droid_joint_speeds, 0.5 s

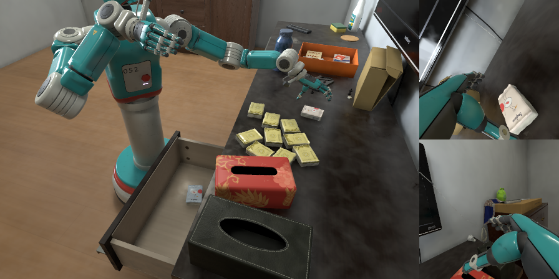R joints 96 19 -47 127 22 -88 113, 419 40 851, 49 80 -35, 86 -38 33, 63, tips 10 -8 81, 14 69 82, 3 70 83, -8 70 80, -19 69 68. L joints 22 57 26 71 43 -49 3, 384 520 566, 20 18 -96, -81 -53 -27, 63, tips 10 19 75, 14 -82 75, 2 -82 76, -8 -82 73, -19 -78 60. Torso joints 18. Camera 882 -124 1022, -68 34 -65, 45 89 0

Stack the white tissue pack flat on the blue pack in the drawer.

[0.00, 0.00, 0.00, 0.00, 0.00, 0.00, 0.00, 0.00, 0.000, 0.000, 0.000, 0.000, 0.000, 0.000, 0.000, 0.000, 0.000, 0.000, 0.000, 0.000, 0.000, 0.000, 0.000, 0.65, -0.01, -0.48, -0.79, 0.21, 0.05, -0.41, 0.00, 0.000, 0.000, 0.000, 0.000, 0.000, 0.000, 0.000, 0.000, 0.000, 0.000, 0.000, 0.000, 0.000, 0.000, 0.000, 0.000]
